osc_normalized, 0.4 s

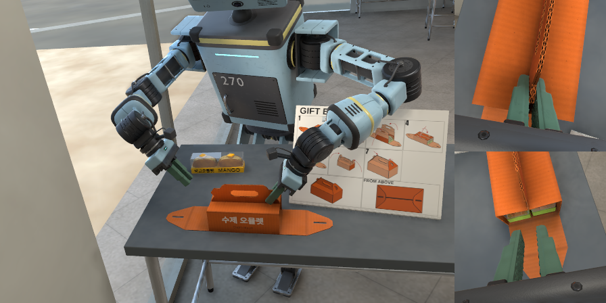R 584 51 141, -20 59 -78, 95 32 0, 16. L 502 274 82, 20 -54 -82, -94 -34 0, 6. Base. Camera 1326 672 732, -74 -47 -47, -50 86 -9

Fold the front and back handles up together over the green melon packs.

[0.000, 0.000, 0.000, 0.000, 0.000, 0.000, 0.70, 0.003, -0.001, 0.011, -0.001, 0.004, 0.001, 0.84, 0.000, 0.000, 0.000]
